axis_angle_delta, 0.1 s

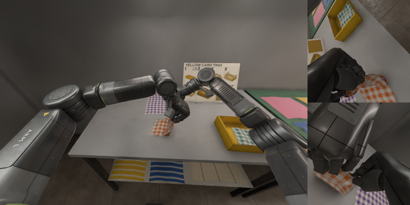R 544 -81 986, 0 20 -98, -4 98 20, 0, tips 16 41 125, 21 53 127, 2 48 124, -12 47 121, -28 49 109. L 457 -85 984, 20 20 -96, -3 98 20, 0, tips 14 -39 125, 21 -51 126, 4 -50 127, -12 -47 122, -27 -49 110. Base. Head 2 34. Camera 120 2 1356, 78 3 -62, 4 -100 0

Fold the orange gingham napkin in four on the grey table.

right position: 0.1 -1.3 -0.9; rotation: -0.82 0.00 -0.57 1.8; thumb: 0.5 3.8 -2.1; index: -0.3 -2.6 -1.2; middle: 0.2 -0.8 -0.4; ring: 0.0 0.0 0.0; little: 0.0 0.0 0.0
left position: 0.1 -1.3 -0.8; rotation: -0.86 -0.23 -0.45 2.2; thumb: 0.6 -3.8 -2.1; index: -0.3 2.0 -1.0; middle: 0.1 1.3 -0.7; ring: 0.0 -0.1 -0.1; little: 0.0 0.0 0.0
base: 0.0 0.0 0.0
head: -0.2 0.0
